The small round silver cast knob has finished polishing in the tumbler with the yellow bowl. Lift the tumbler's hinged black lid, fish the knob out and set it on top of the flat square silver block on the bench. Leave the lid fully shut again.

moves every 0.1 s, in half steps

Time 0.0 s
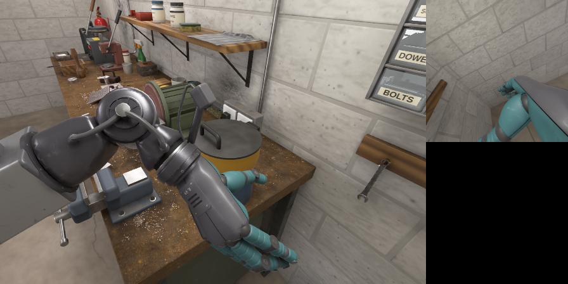C535 R521562296582550527516526405093t515490622i521603619m504605623r487605619l472601598e454541297

R500500502
R500496502
R499482504e500482500
R499466504e500466500
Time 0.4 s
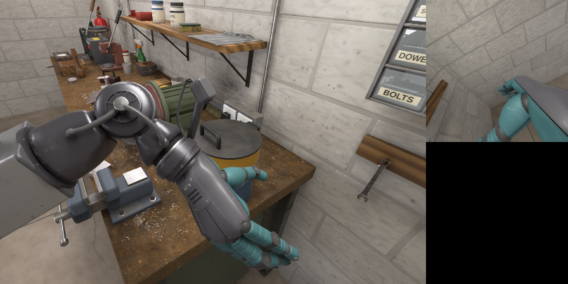C535 R521558296582550528516526405093t515490622i521603619m504605623r487605619l472601598e454539297

R500454502e500456502
R500454502e500454500
R500454502e500454500
R500456502e500456500
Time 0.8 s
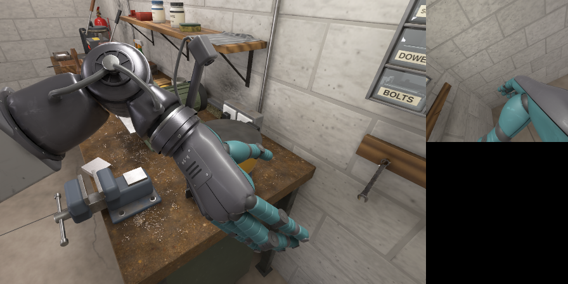C535 R521548296582550528516526405093t515490622i521603619m504605623r487605619l472601598e454529297

R499456504e500456500
R499456504e500456500
R500464502e500464500
R500478502e498474498
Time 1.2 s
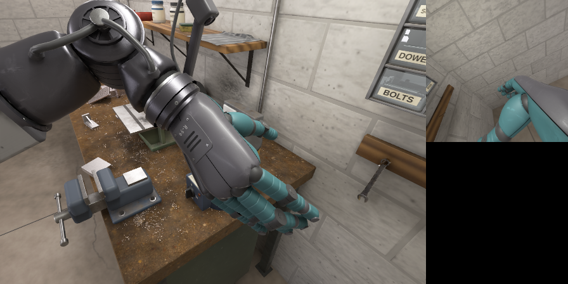C535 R521540296582550528516526405093t515490622i521603619m504605623r487605619l472602598e454519297

hold
hold
hold
hold
hold
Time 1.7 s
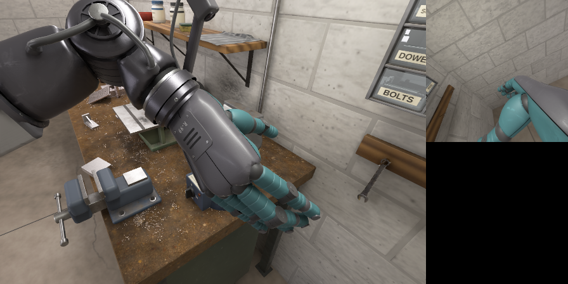C535 R521539296582550528516527405093t515490622i521603619m504605623r487605619l472602598e454518297

R497500518492492499500
R492504535484484497500
R486508546481478495500
R483508552479476494500
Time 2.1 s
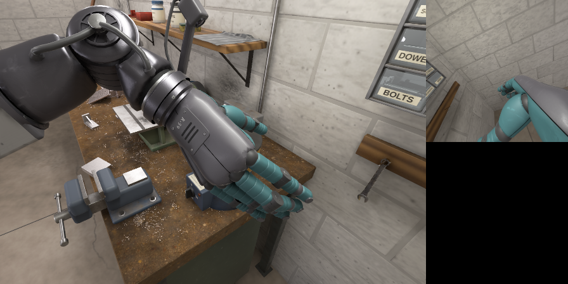C535 R520540302580551531526517405093t515490622i521603619m504605623r487605619l472602598e451521300

R483508552477474494500
R484508556477472494500
R484508556476472496500
R484508556476472496500
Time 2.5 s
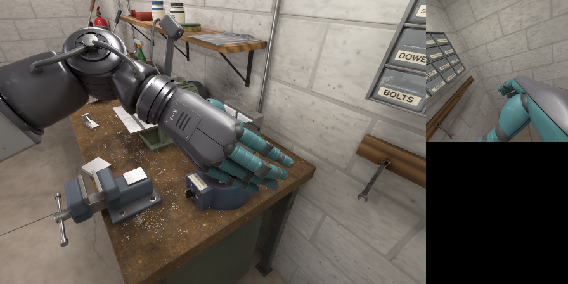C535 R516542313575554537545499411093t515490622i521603619m504605623r487605619l472602598e445526305

R484510556477474494500
R484510556477474492500
R484510554475472494500
R484510556475472494500
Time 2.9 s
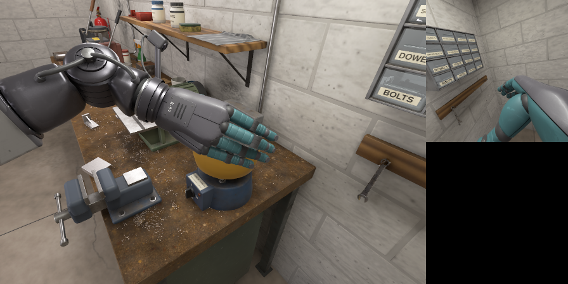C535 R512544325570558542562480424093t515490622i521603619m504605623r487605619l472602598e441530309

R484510556477474492500
R484510556477474492500
R484510554475474494500
R484510554475474494500
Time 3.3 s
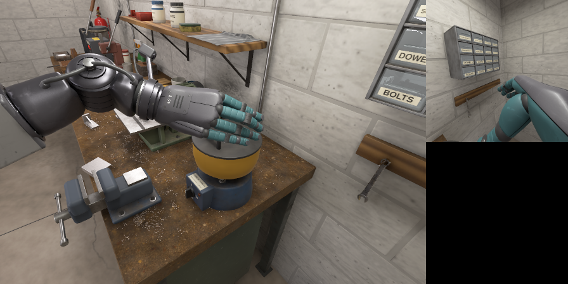C535 R509547337565562543573463443093t515490622i521603619m504605623r487605619l472602598e438534313

R486512556477474492500
R486512554477474492500
R487512552475474490500
R486512554475474490500
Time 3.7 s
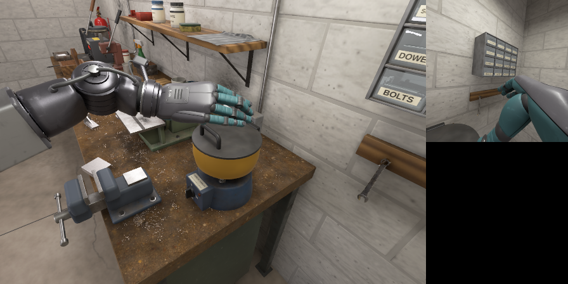C535 R506549349561566544579449466093t515490622i521603619m504605623r487605619l472602598e436537317

R487512552475476490500
R487512551475476490500
R489514551475476490500
R489514551476476488500
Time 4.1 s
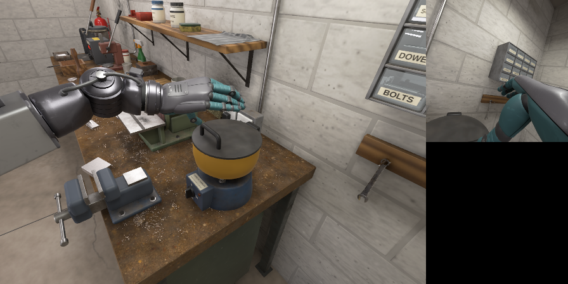C535 R503552360559570541579439492093t515490622i521603619m504605623r487605619l472602598e436540321

R490516547476476488500
R492516543476476488500
R493514539478478488500
R496512536482480489500
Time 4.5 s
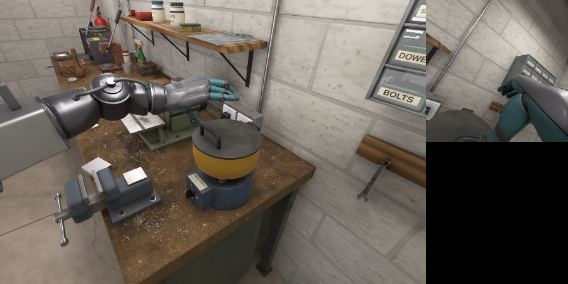C535 R501556370559571538571432517093t515490622i521603619m504605623r487605619l472602598e436543325

R497512530484484489500
R498512522486486489500
R499510516487488492500
R502506513491492494500
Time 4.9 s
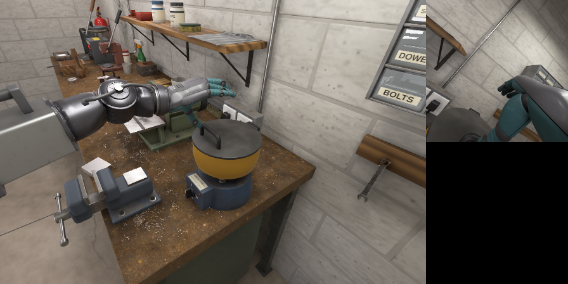C535 R500558375560571536563430533093t515490622i521603619m504605623r487605619l472602598e438545326

R501504508495494495500
R499502504
R499502504
hold
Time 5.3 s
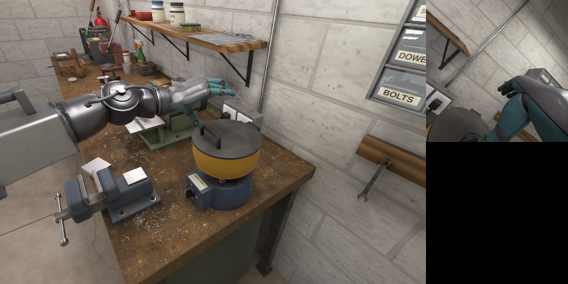C535 R500559376561571536561429536093t515490622i521603619m504605623r487605619l472602598e438546326

hold
hold
hold
R504514490
R509528483
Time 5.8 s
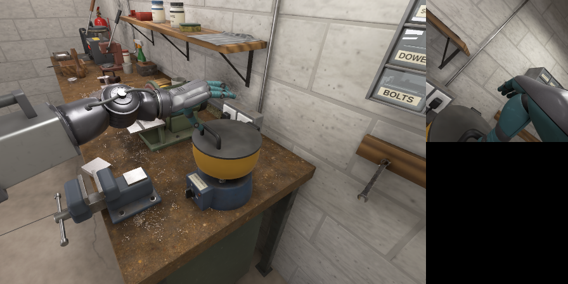C535 R501561374561571536561429536093t515490622i521603619m504605623r487605619l472602598e439547326

R515530486
R521528494
R522524500
R522514504
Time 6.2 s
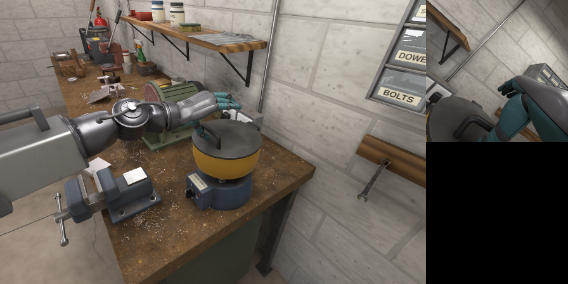C535 R505566373561571536561429536093t515490622i521603619m504605623r487605619l472602598e442552324

R517492507498500502500
R514470511
R517452517497498504500
R525440521495496505500
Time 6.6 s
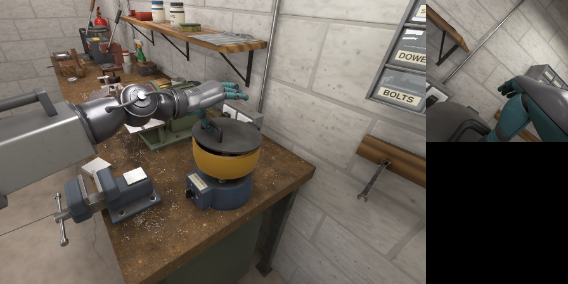C535 R509559375559573535562432538093t515489622i521603619m504605623r487605619l472602598e446546326

R534434528495496507500
R541434534497498508500
R548436537497498508500t500502500
R556440540495496507500
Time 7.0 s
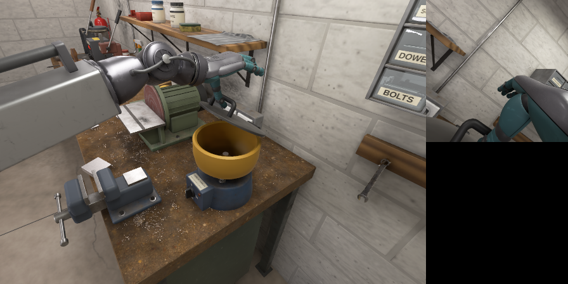C535 R518545382553578534565437542093t515490622i521603619m504605623r487605619l472602598e456531333

R559450545495496505500
R561460547497496506500
R561468547497496508500t500501501
R559478545495498505500
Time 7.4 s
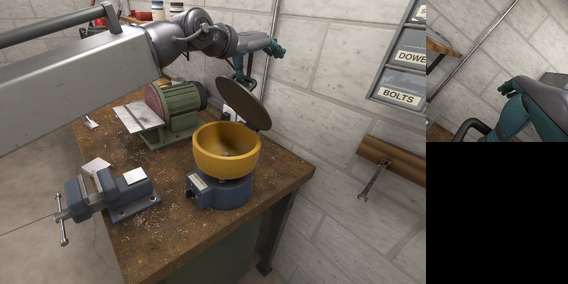C535 R531537392547582532567443547093t515490622i521603619m504605623r487605619l472602598e472519343

R554486542497498504500
R546490537497498504500
R540496529497498504500
R532498524497498504500
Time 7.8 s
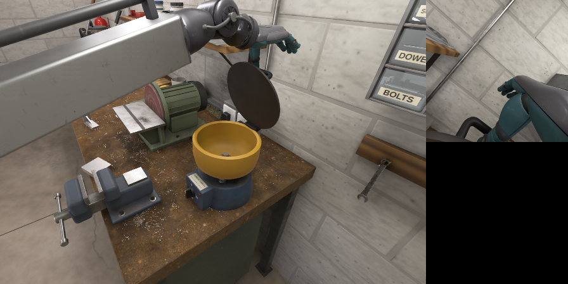C535 R541535399544584531568446549093t515490622i521603619m504605623r487605619l472602598e483515351

R525500521
R518500515500500502500t500501500
R509500508
hold
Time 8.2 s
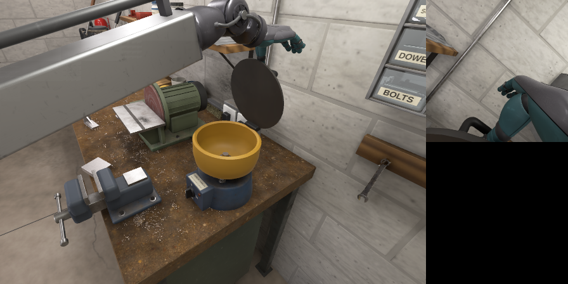C535 R545535402543585531569447549093t515490622i521603619m504605623r487605619l472602598e488514354

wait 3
R497500504t500500499
hold
hold
Rt500499500
hold
hold
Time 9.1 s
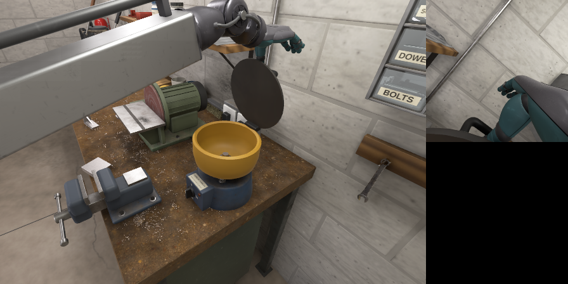C535 R544535402543585531569447549093t515490622i521603619m504605623r487605619l472602598e488514354

R492484497
R485468493
R487452496
R490440496
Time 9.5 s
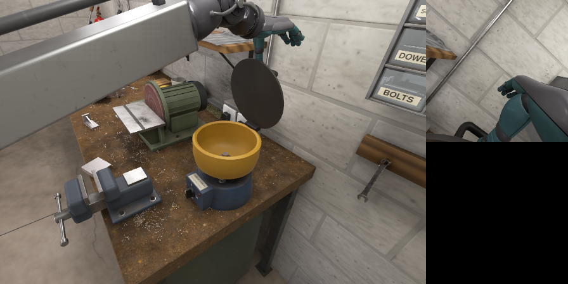C535 R542529401543585531569447549093t515490622i521603619m504605623r487605619l472602598e486508353

R484434489499504504500
R469434478501508506500t500504501i500499501m500498500r500498500l500499501
R449456465501508508500t500507500i500496501m500495500r500495500l500497502
R435488454498510510500t500510500i500493502m500492500r500492500l500494503
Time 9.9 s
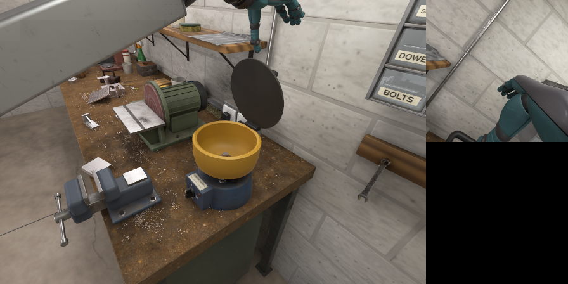C535 R536517396541587529573450546093t515493622i521602620m504603623r488603620l472600599e480496350

R431514451498510510500t500511500i500491503m500490500r500490500l500493504
R433530454498510512500t500511500m500489500r500490500l500492504
R437544456498510512500t500511500i500494501m500489500r500490500l501493503
R442554459498508514500t500510500i500493501m500489500r500490500l501493503
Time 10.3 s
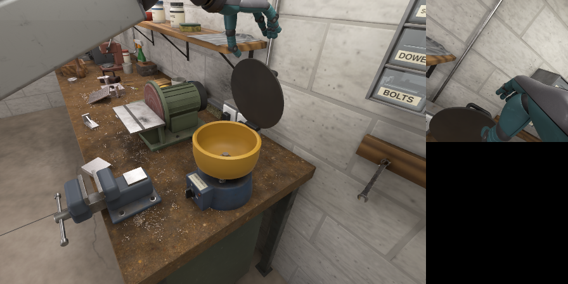C535 R521522385536590526580456540069t515507622i521592622m504590623r488590620l472591604e466499342

R451566465495508515500t500507500i500491501m500489500r500489500l500492503
R460574473495510515500t499506500i500490501m500489500r500489500l500491502
R473582483495510517500t499504500i500489500m500489500r500489500l500490502
R483584491493508517500t500505500i500490500m500495500r500495500l500491502
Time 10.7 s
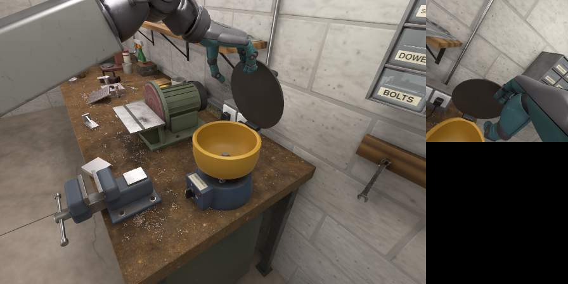C535 R512538378527594521588467535047t515516622i521580623m504575623r488576620l472579607e459509338

R490588498491506517500t500505500i500492500m500496500r500496500
R496588501493506517500t500507500i500496500
R499590504493506517500t500499500i500497500
R503590505493506517500t501510497i500492499m500496499
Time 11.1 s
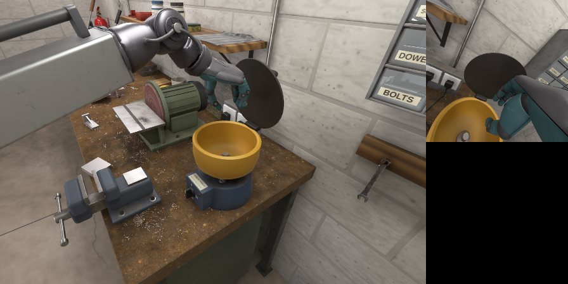C535 R510558377515598515593480532036t515521622i521572623m504571623r488572620l472574608e461522341

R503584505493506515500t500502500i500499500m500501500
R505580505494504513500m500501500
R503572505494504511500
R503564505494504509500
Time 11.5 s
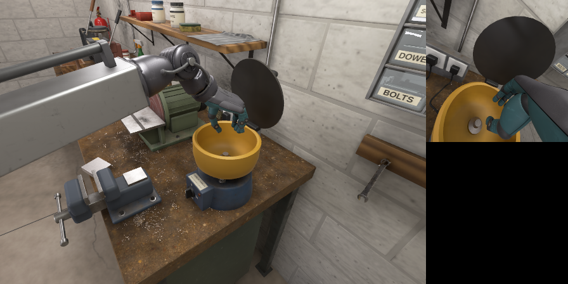C535 R511576378506599510595491529033t515523622i521571623m504571623r488572620l472574608e466533344

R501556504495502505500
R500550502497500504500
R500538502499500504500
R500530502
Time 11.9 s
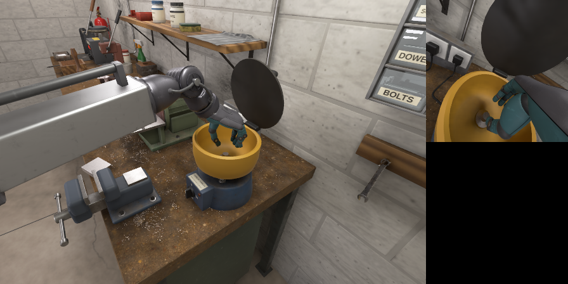C535 R511587378502600508596496529033t515523622i521571623m504571623r488572620l472574608e467542346

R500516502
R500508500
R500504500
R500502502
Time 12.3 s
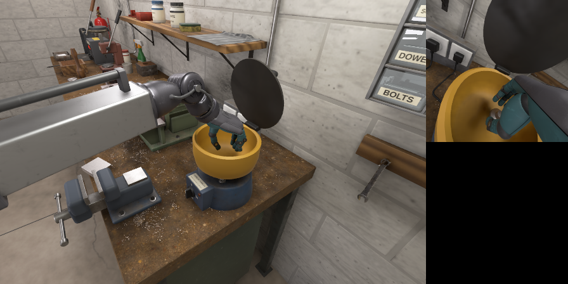C535 R511590378502600508596496529033t515523622i521571623m504571623r488572620l472574608e467544345

hold
hold
hold
R500500500498494500500
R502500498496484497500
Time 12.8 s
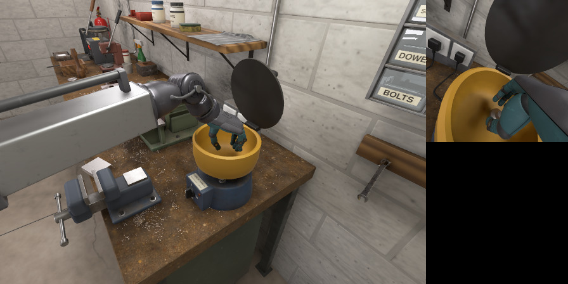C535 R511590378502600507595496532033t515523622i521571623m504571623r488572620l472574608e468544345

R503500496498478498500
R503500494498474498500
R505498495497470495500
R505500495497468495500
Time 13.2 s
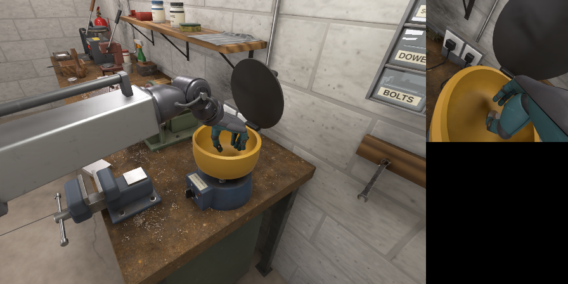C535 R512590377503600505586494551033t515523622i521571623m504571623r488572620l472574608e470544341

R505500495497466495500
R505500493497466495500
R505500493499466496500
R507502493499466496500
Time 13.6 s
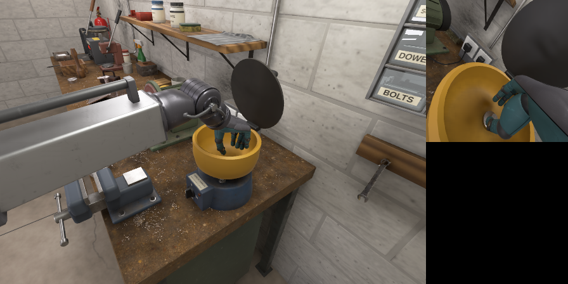C535 R514590375506600505569493572033t515523622i521571623m504571623r488572620l472574608e475544335

R509504494497466495500
R509504494497468495500
R507504493496472497500
R507504495498474498500
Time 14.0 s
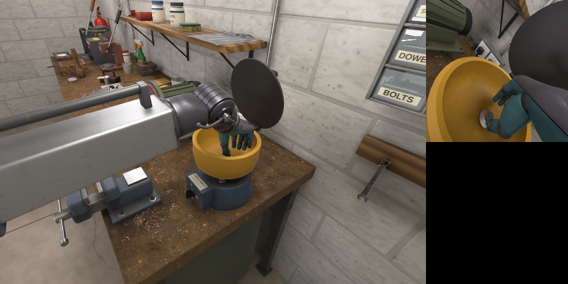C535 R516591373508600504550493586033t515523622i521571623m504571623r488572620l472574608e481545331

R507504497498476498500
R507504495498480498500
R505502497498486498500
R502502498498490500500
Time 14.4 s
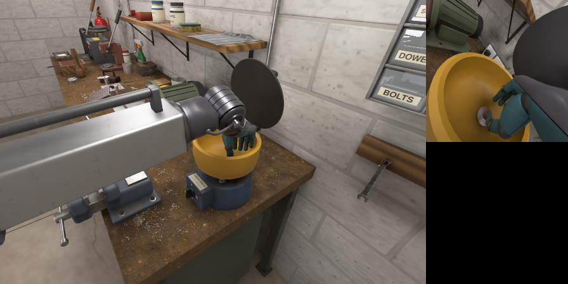C535 R517592372509600504538493592033t515523622i521571623m504571623r488572620l472574608e485546329

R502502500500494500500
R502502502500496500500
hold
hold
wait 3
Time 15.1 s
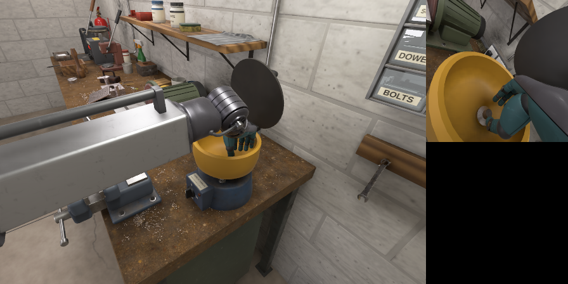C535 R517592372509600504535493593033t515523622i521571623m504571623r488572620l472574608e487546329

R498508500
R498518500
R498520500
R498518500
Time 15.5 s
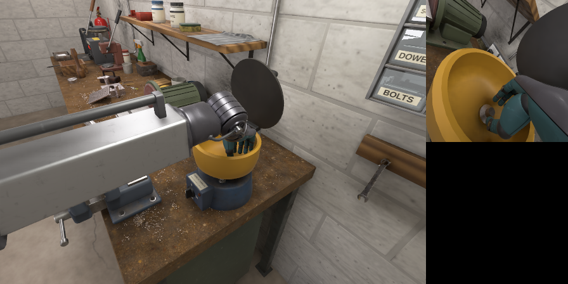C535 R517595372509600504535493593033t515523622i521571623m504571623r488572620l472574608e486548329

R498516500
R498514500
hold
hold
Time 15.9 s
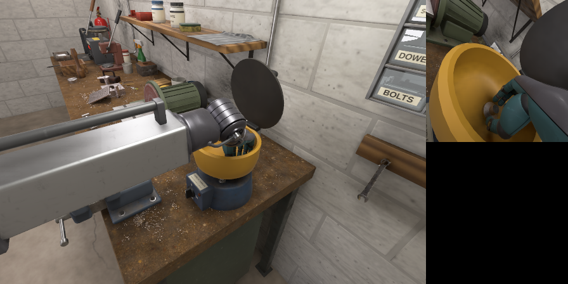C535 R517598372509600504535493593033t515523622i521571623m504571623r488572620l472574608e486551328

Rt500502500i500497500m500498500r500497500
R500500502t500506500i500493500m500495500r500494500l500496500
Rt500509500i500491499m500492500r500491500l500493500
Rt500511500m500490500r500494500l500491500
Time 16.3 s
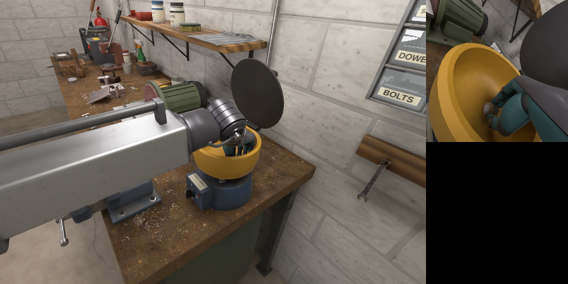C535 R517598372509600504535493593019t515530622i521563623m504565623r488565620l472568608e486551328

Rt500505500i500495499m500495500r500494500l500495500
Rt500504500i500498500m500495500r500495500l500495500
Rt500502499i500502501m500499500r500495500l500495500
Rt501508497i499500500m500498499
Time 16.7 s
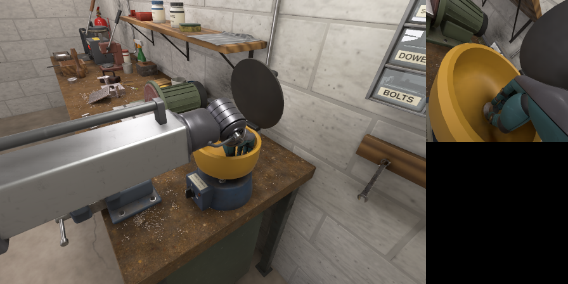C535 R517598372509600504535493593014t515533622i521563623m504561623r488558620l472561608e486551328

Rt501513495i499496499m500496498
Rt500509496i500496499m500496498
Rt500509497i500495499m500494498r500499500l500498500
hold
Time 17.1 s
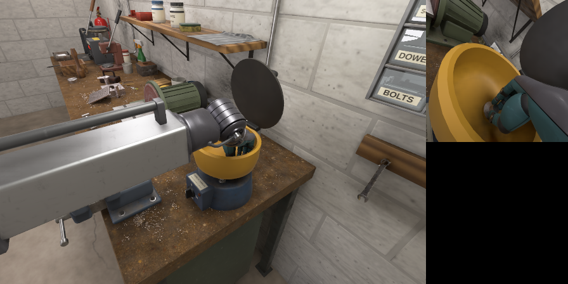C535 R517598372509600504535493593011t516535621i521562623m503561623r488557620l472559608e486551328

hold
Rt500510497i500495499
hold
R500496502t500511496i500494499m501494498r500499500
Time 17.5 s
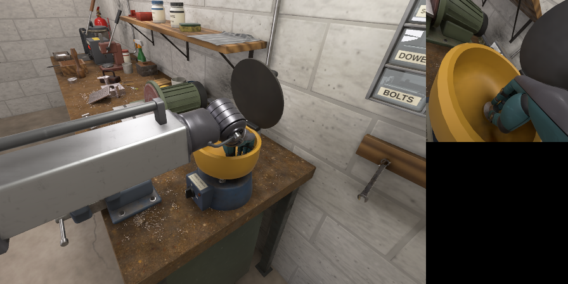C535 R517598372509600504535493593011t516535622i521562623m503561623r488557620l472558608e486551328

R497482504
R495464505t500512496m501493498
R486446508
R474434510i499494499
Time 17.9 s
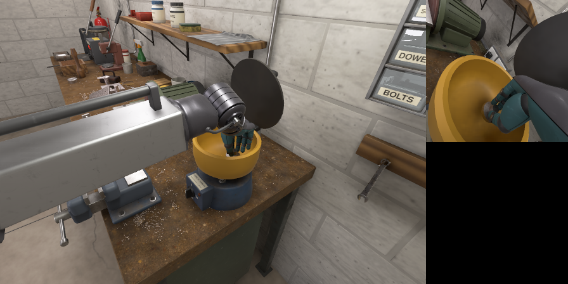C535 R515589373509600504535493593011t515535622i521561623m504561624r488556620l472558608e485544329

R457428515
R440426518498498500500
R426436519t500511496i500496499m500494497
R415448522t500510496
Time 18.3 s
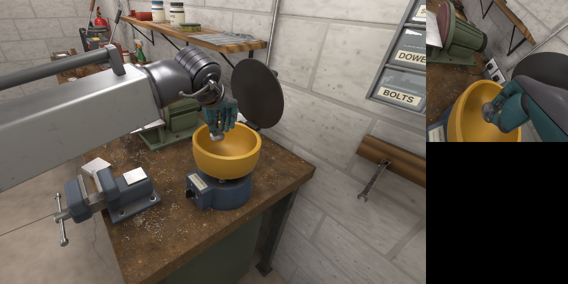C535 R501574376509600503535494594011t515535622i521561623m504560623r488556620l472558608e474531332

R407464522502498502500t500509497
R402480524
R401492523t500510496
R399504523t500511496
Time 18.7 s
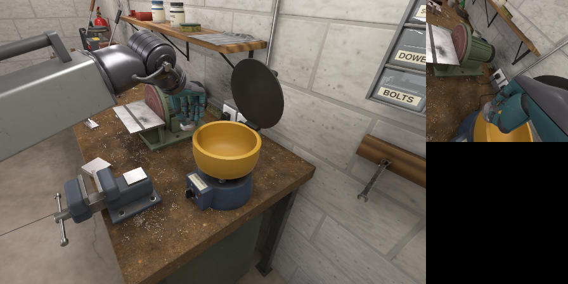C535 R479570380509600504534493594011t515535622i521561623m504560623r488556620l472558608e455527334

R399512521500498500500
R399518521
R403524520i500495499
R403528520500498502500
